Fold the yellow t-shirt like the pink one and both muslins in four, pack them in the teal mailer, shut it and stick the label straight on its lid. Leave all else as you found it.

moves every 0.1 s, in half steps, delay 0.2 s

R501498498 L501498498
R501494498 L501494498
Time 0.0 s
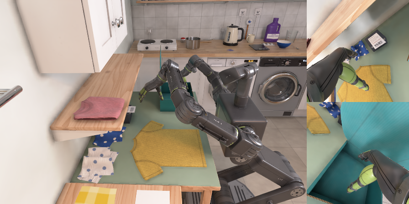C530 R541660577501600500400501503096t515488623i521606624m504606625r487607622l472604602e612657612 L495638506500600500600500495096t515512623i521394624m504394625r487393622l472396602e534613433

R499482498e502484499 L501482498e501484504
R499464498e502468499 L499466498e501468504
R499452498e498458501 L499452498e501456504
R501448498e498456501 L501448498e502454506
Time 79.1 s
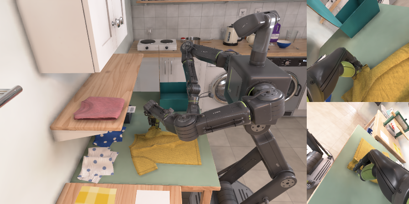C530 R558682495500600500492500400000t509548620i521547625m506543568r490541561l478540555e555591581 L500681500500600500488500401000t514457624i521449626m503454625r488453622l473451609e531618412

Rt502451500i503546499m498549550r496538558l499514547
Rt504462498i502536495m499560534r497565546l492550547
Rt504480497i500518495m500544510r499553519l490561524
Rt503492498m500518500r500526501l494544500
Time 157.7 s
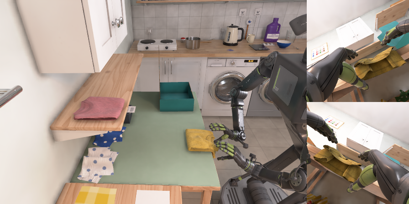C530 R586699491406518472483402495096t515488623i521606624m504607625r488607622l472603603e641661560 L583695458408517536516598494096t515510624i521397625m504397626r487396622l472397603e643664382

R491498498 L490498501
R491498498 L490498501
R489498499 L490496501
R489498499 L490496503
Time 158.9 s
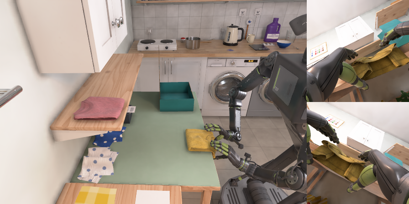C530 R578699490406518472483402495096t515488623i521606624m504607625r488607622l472603603e638661558 L576695459408517536516598494096t515510624i521397625m504397626r487396622l472397603e640663384

R491498498 L492496500
R491498498 L492498500
R489498499 L490498501
R489498499 L490498503
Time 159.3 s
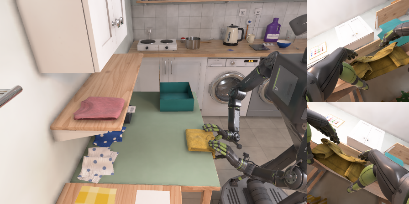C530 R576699490406518472483402495096t515488623i521606624m504607625r488607622l472603603e637661557 L574695460408517536516598494096t515510624i521397625m504397626r487396622l472397603e639663384

R492498500 L492498502
R492498500 L492496500
R491498498 L490496501
R491498498 L490498501
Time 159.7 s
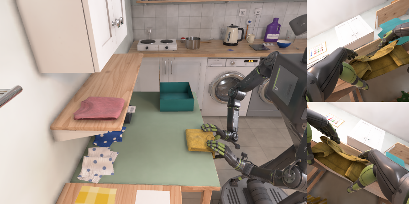C530 R573699490406518472483402495096t515488623i521606624m504607625r488607622l472603603e636661556 L572695460408518536516598494096t515510624i521397625m504397626r487396622l472397603e638663385

R492498500 L492498502
R494498500
hold
hold
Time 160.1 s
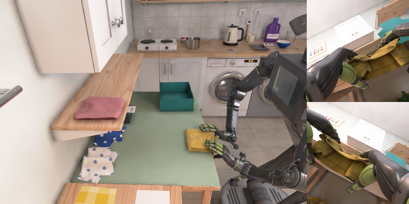C530 R571699490406518472483402495096t515488623i521606624m504607625r488607622l472603603e635661555 L569695460408517536516598494096t515510624i521397625m504397626r487396622l472397603e637663386

hold
L502498499
hold
R504498501t500513502i500487502m500491500r500491500l500493504 L502498499t500489501i500510501m500508500r500508500l500504502
R513496501t500517502i500483502m500488500r500488500l500490505 L508498500t500486501i500514501m500511500r500512500l500507504
R518496499t500515501i500486501m500489500r500489500l500490505 L515498500t500488500i500512500m500511500r500512500
R522496498t500510500i500490500m500488500r500489500l500489503 L518498499t500490500i500510500m500511500r500512500l500506503
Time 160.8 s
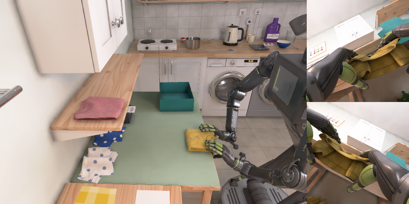C530 R571699490406518472483402495096t515491624i521602625m504604626r488604622l472601604e635661555 L569695460408518536516598494093t515507624i521400625m504399626r488398622l472398604e637663386

R522494498498502501500t500509500i500490500m500488500r500489500l500489502 L516498498t500489500i500510500m500512500r500512500l500508503
R520492499t500511500i500490500m500488500r500489500l500487500 L514496498t500487500i500511500m500512500r500512500l500509502
R518492499t500510500i500491500m500488500r500488500l500496500 L512494499t500494500i500506500r500506500l500511501
R518492499i500495500m500495500r500494500l500496500 L512492499t501484498i499508499m500505499r500505500l500511500
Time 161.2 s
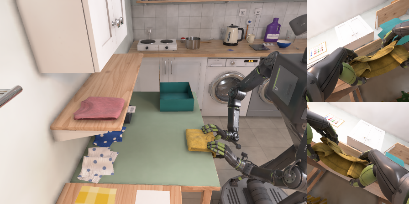C530 R575698490406518472483402495062t515509625i521584626m504587626r488588622l472585609e637661556 L572695460408517536516598494060t515491625i521416626m504415626r488415622l472408608e638663385

R518490499t500502500i500496500m500494500r500495500e498496509 L510490499t502469492i499515497m500508498r500505500l500509500
R516488500t500501499i500496499m500498499r500492500l500493500 L508490500t502469492i499516497m500509498r500506500l500507500
R513486501t501515497i500489498m500494499r500491500l500493500 L509486502t502473492i500513497m500509498r500507500l500507500
R512482499t502525494i500485497m500492498 L511480501t501477494i500507499m500506500r500507500l500507500
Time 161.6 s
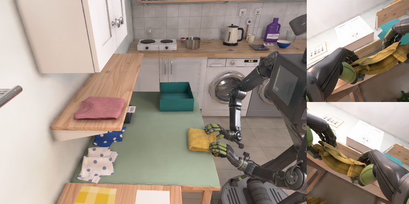C530 R579697489406517472483402496044t515518625i521576626m504577626r488578622l472578610e637661558 L575694460408518536517598494036t516478624i521429625m504425625r488424622l473422609e639663384

R512482499t501518496i500489498r500496500l500496500 L511478501t501482496i500503500r500507500l500506500
R510482499t500505499m500495499r500495500l500495500 L506482498t500495499i500500501m500502501r500506500l500506500
R504484501t499496502i500499501m500497501r500494500l500494500 L502488499498500501500t499508503i500498501m500501501r500506500l500506500
R502484499t499493502i500501501m500499501r500495500 L498490501t499508503
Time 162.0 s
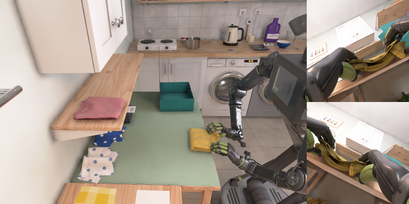C530 R581694489406517472483402496013t517538620i521562623m504569624r488569622l472571610e638660560 L576691460408517536516598494009t517460620i521438623m504434624r488433622l473431609e640663382

R500484500t499494502i500501501m500499501r500496500l500496500 L498490501r500503500l500503500e491494496
R498486501t500495502r500497500l500497500 L498490501
R494488500 L496492499m500501500
R492490500r500498500l501498500 L494492500t500501500r500501500l500501500
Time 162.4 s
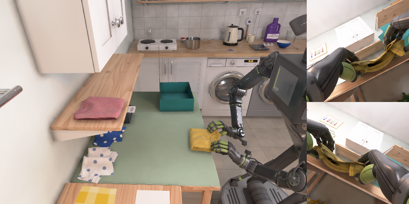C530 R582691489406517472483402496017t515532622i521562624m504567625r488562622l472564610e638658562 L576689460408518536516598493018t516468623i521436624m504435625r488439622l473437609e639662381

R494490500t500497501i500503501m500501501r500501500l500501500 L494492500t500502501i500500501
Rt499490501i500512501m500509501r500509499l501511500
Rl500511500
Rt500493500r500510500l501510500 Lr500501500l500501500
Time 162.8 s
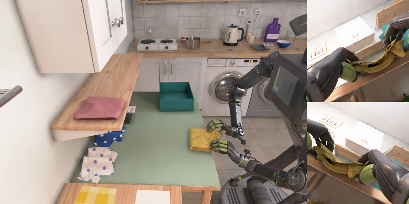C530 R580689490406518472483402496021t516529624i521563625m504566625r488560622l472562610e637658563 L574688460408518536516598493019t515470624i521436625m504435625r488440622l473438609e638661380

Rr500508500l500506499 Li500501500m500501501l500502500
Lr500501500
Rt500508500i500494500m500494500r500495500l500496500 Lt500497499i500502499m500502500r500501500
R502500499t500507500r500496500 Lt500491498i500505499m500503499r500502500
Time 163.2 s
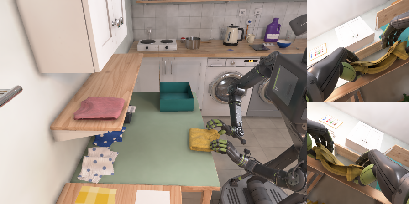C530 R580689490405517472483402496041t515519625i521574626m504575626r488573621l473575609e637657563 L574688460408518536516598493019t516470624i520437625m504436625r488441622l473439609e638661380

Rt500507500i500494500m500494500r500496500l500495500 L502500499t501485496i500508498m500504498
R500500500t500505500i500494500m500494500r500496500l500496500 Lt501485495i500508498m500504498
R500502500t500505500i500494500m500494500l500495500 L502500499t501488496i500507498m500504499r500501500l500502500
Rt500505500i500494500m500494500r500496500l500495500
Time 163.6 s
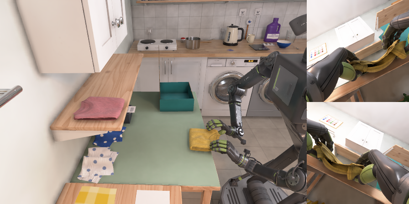C530 R580689489406517472483402496028t515526625i521568626m504569626r488570621l473571609e637658563 L574688460408518536516598493008t516463623i521441624m504439625r488443622l473440609e638661380

R502500499t500505500i500494500m500494500r500496500l500495500 L500502500t501489496r500501500
R502502501t500505500i500494500m499494500r500496500l500495500 Lt501488496i500508498m500503499r500502500l500502500
Rt500505499i500493499m499494499r500496500l500495500 L502500501m500504499
R500502500t500506499i500493499m500493499r500496500l500495500 L502500501
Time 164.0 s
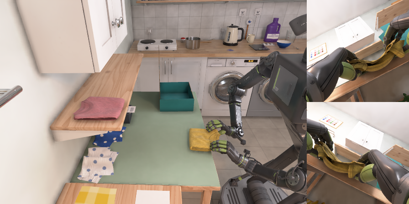C530 R580689489406517472483402496014t515532625i521561626m505561626r488565621l473565609e637658563 L574688460408518536516598493005t516461623i521441625m504441624r488444622l473442609e638661381

Ri500494500m500494500r500496500l500495500 Lt501487495i499509497m500504499r500501500
R500500500502498499500t500505500i500494500m500494500r500495500l500495500 L502500499l499501500
R502500499t500501499i500493498m500493499r500495500l500495500 L502500499r500501500
Rt500505499i499495499m500497499r500492500l500492500
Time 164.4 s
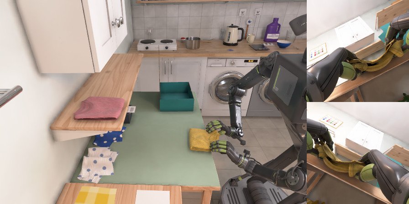C530 R580690490405517472483402496006t515534625i521555626m504555626r488560621l472559609e637658562 L574689460408517536516598493004t516461623i521442625m504442624r488445622l473443609e638661381

Rt501520493i498488495m501493496r500491500
Rt503533487i498483493m501491495
Rt502525491i499486495m501493496
Rt502523492i501487495
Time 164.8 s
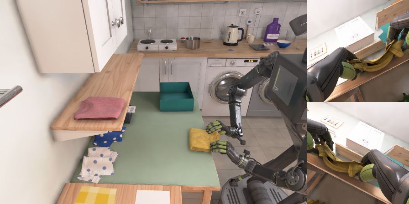C530 R580690489406518472483402495004t515533625i521552626m504552626r488551622l472550610e637658563 L574689460408517536516598493004t516462623i521442625m504442624r488446622l472444609e638661381

Lm500504499
hold
Lt501486495i500509497l500501500
Lr500501500
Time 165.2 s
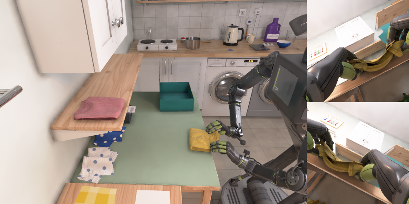C530 R580690489406518472483402495003t516534625i523552626m504552626r488548622l472549609e637658563 L574689460408518536516598493004t516462623i521442625m504442625r488446622l472444609e638661381

hold
Li499510497
R500492500499500498500 L500492500501500498500
R496472501500500492500 L496472499501498489500
R490454503498502486500 L491456498500498484500t501485495m501504499
R488450501497502482500 L489450499499500482500l500501500
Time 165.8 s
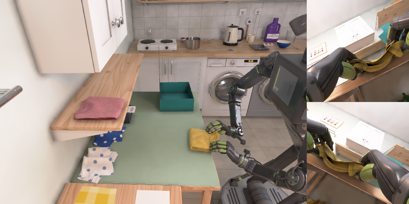C530 R580689489406519472481402495003t516534625i523552626m504552626r488548622l472549609e637658563 L574688460409519536518598494004t516462623i521442625m504443625r488447622l472445609e638661381

R486450502499500482500 L485450500499500482500r500501500
R482450501499500482500 L484452500499500482500t501484494i499511496m500505498
R482452501499500482500e486470526 L481452499499500482500
R482452501499500482500e486468525 L481452499499500482500
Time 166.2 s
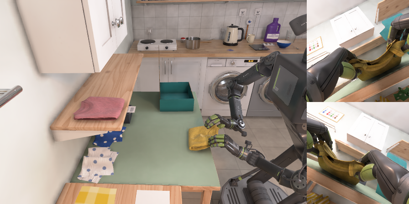C530 R576679490409532472468405496003t516534625i523552626m504552626r488548622l472549609e636652571 L571678460412532535532595494004t516462624i521442625m504443625r488448622l472446609e638657374

R482452501499500482500e489470522 L480452501499500482500
R480452501500500484500e489472520 L478454502500500484500
R476454502500500484500e486472518 L477454500498500484500
R473454501500500484500e483470515 L475456500497500482500l500501500
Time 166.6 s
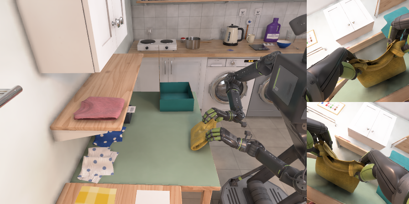C530 R572670490415544472455411496003t516534625i523552626m504552626r488548622l472549609e633645576 L567669460418544535545589493004t516462624i520442625m504443625r488448622l472446609e636652369

R475454500502500483500 L473456501497500482500
R475456500501500481500 L473456501497500482500
R473456501501500481500 L473454501495500483500
R475456500502500483500i497488495 L475456500495500483500e460468498
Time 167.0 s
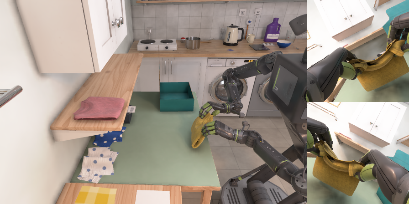C530 R566661490421555472444417495003t516534625i523552626m504552626r488548622l472549609e630639579 L561660460424556534556582491004t516462624i520442625m504443625r488448622l472447609e631648367

R475454500502500483500 L475456500498500484500e458466499
R477452500502500485500 L477456500496500485500
R482452501502500485500e474458505 L479454499496500485500
R482452501504500484500e474456503 L481452499496500485500
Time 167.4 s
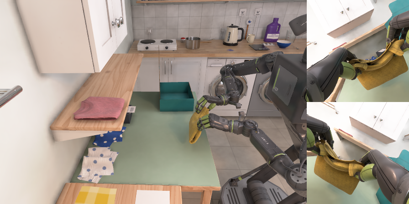C530 R561652490430566473433426494003t515534625i522552626m504552626r488548622l472549609e625632581 L556651461432566533566574489004t516462624i520442625m504443625r488448622l472447609e623641367

R482452501504498484500e476454502 L482454501494500485500
R482452501502498485500e477456500 L480454501494500487500
R482450501503500487500e477456500 L482452501496500486500
R485452500503500487500e479456498 L484452500496502486500
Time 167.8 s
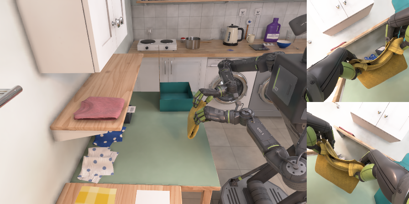C530 R557643491438574474425434491003t515534625i522552626m504552626r488547622l472549609e620623582 L551642461440574530574566486004t516462624i520443625m504443625r488448622l472447609e616633367

R487450499503500489500 L487452499495502489500
R489450499504498491500 L490450501495500491500
R492450500504498491500 L492450502495500491500
R494450500504498491500 L492450500495502491500
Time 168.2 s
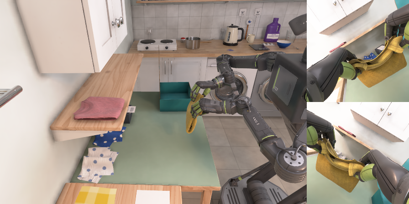C530 R553633491445580476420441489003t515534625i522552626m504552626r488547622l472549609e615614581 L548632461447580528579558483004t516462624i520443625m504443625r488448622l472447609e609625368

R494450500502498491500 L492450500495502491500
R492448500502498491500e488454493 L490450501495500491500
R494456500502500491500 L494458500498500492500e483464507
R500476500 L498476499
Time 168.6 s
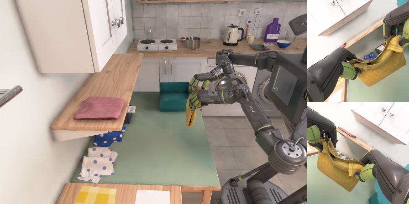C530 R551623491451584477416447487003t515534625i522552626m504552626r488547622l472549609e613606581 L546622461453585526583552480004t516462624i520443625m504444625r488448622l472447609e604617370

R502490499
hold
hold
hold
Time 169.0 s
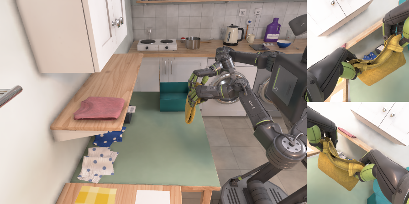C530 R550619491453586478414450486003t515534625i522552626m504552626r488547622l472549609e612600580 L545618461456586526585550480004t516462624i520443625m504444625r488448622l472447609e602612371

B500498500
B500493500
B500485500
B500477500
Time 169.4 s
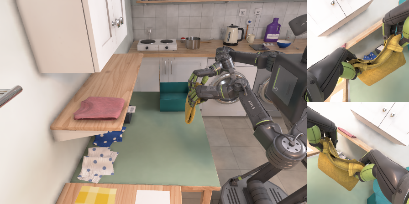C530 R550619491453586478415450486003t515534625i522552626m504552626r488547622l472549609e612600580 L545618461456586526584550480004t516462624i520443625m504444625r488448622l472447609e602612371

B500470500
B500463500
B500456500
B500451500
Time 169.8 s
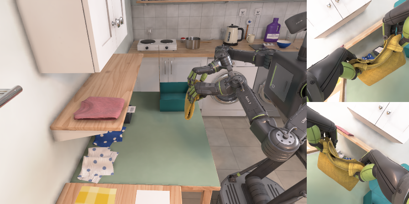C530 R551619502453586478415450486003t515534625i522552626m504552626r488547622l472549609e612600590 L546618472456586526584550480004t516462624i520443625m504444625r488448622l472447609e602612381

B500447500
B500442500
B500439500
B500437500
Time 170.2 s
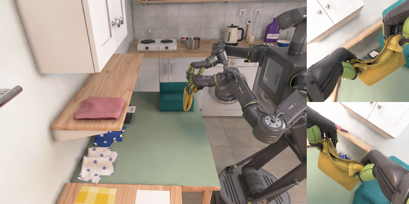C530 R552619524453586478415450486003t515534625i522552626m504552626r488547622l472549609e613600610 L546618494456586526584550480004t516462624i520443625m504444625r488448622l472447609e603612401

B500436500
B500436500
B500437500
B500438500
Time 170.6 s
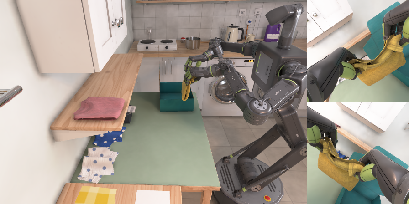C530 R553619552453586478415450486003t515534625i522552626m504552626r488547622l472549609e614600637 L548618522456586526584550480004t516462624i520443625m504444625r488448622l472447609e604612428

B500441500
B500444500
B500449500
B500454500
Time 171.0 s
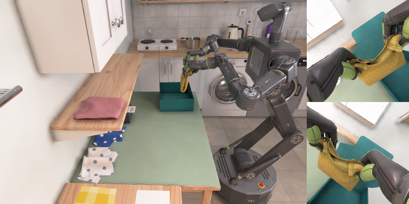C530 R554619579453586478415450486003t515534625i522552626m504552626r488547622l472549609e615600664 L549618549456586525584550480004t516462624i520443625m504444625r488448622l472447609e606612455

B500460500
B500467500
B500474500
B500481500
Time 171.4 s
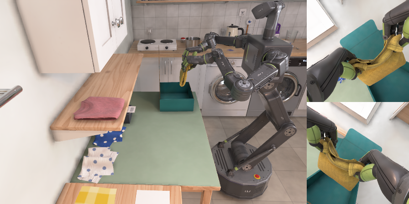C530 R555619598453586478415450486003t515534625i522552626m504552626r488547622l472549609e616600685 L550618568456586525584550480004t516462624i520443625m504444625r488448622l472447609e607612476

B500489501
hold
hold
hold
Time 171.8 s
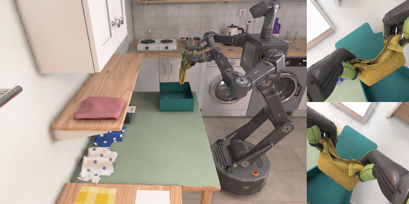C530 R555619605453586478415450486003t515534625i522552626m504552626r488547622l472549609e616600693 L550618575456586525584550480004t516462624i520443625m504444625r488448622l472447609e607612484

hold
hold
hold
hold
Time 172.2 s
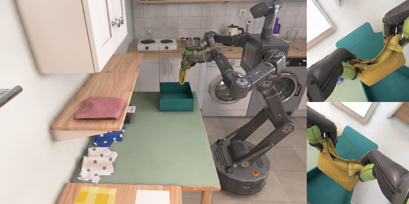C530 R555619604453586478415450486003t515534625i522552626m504552626r488547622l472549609e616600693 L550618574456586526585550480004t516462624i520443625m504444625r488448622l472447609e607612484

hold
hold
hold
hold
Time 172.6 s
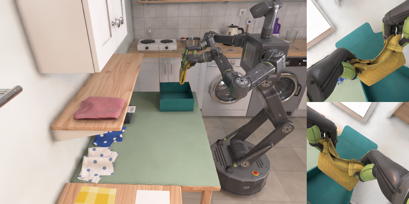C530 R555619604453586478415450486003t515534625i522552626m504552626r488547622l472549609e616600693 L550618574456586525584550480004t516462624i520443625m504444625r488448622l472447609e607612484

hold
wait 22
R488506501 L490506501
R473514501502500499500 L475514500498500501500
R467518501 L469520502
